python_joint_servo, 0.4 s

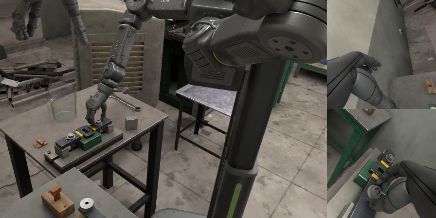R joints 85 24 -137 97 13 -15 80, 452 -42 881, 0 0 -100, 51 86 0, 28, tips 13 19 104, 20 60 105, 5 60 105, -8 33 55, -18 32 49. L joints 48 127 -21 117 121 -69 10, 333 423 1381, 0 0 -100, -100 0 0, 81, tips 13 10 103, 18 -89 104, 3 -90 105, -11 -90 102, -24 -88 86. Torso joints 865. Base. Camera 83 873 1548, 10 -85 -52, -98 -17 8
right.servo_j([1.483, 0.419, -2.395, 1.691, 0.223, -0.263, 1.394])
right.gripper.move(0.028)
right.move_thumb(0.013, 0.019, 0.104)
right.move_index(0.020, 0.060, 0.105)
right.move_middle(0.005, 0.060, 0.105)
right.move_ring(-0.008, 0.033, 0.055)
right.move_little(-0.018, 0.032, 0.049)
left.servo_j([0.829, 2.222, -0.364, 2.040, 2.117, -1.197, 0.180])
left.gripper.move(0.081)
left.move_thumb(0.013, 0.010, 0.103)
left.move_index(0.018, -0.089, 0.104)
left.move_middle(0.003, -0.090, 0.105)
left.move_ring(-0.011, -0.090, 0.102)
left.move_little(-0.024, -0.088, 0.086)
torso.move(0.865)
base.move(0.000, 0.000, 0.000)

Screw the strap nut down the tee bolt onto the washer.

right.servo_j([1.501, 0.215, -2.479, 1.255, -0.191, 0.670, 1.133])
right.move_thumb(0.013, 0.018, 0.104)
right.move_middle(0.005, 0.059, 0.105)
right.move_ring(-0.008, 0.034, 0.055)
right.move_little(-0.018, 0.032, 0.050)
left.servo_j([0.830, 2.222, -0.361, 2.040, 2.118, -1.200, 0.182])
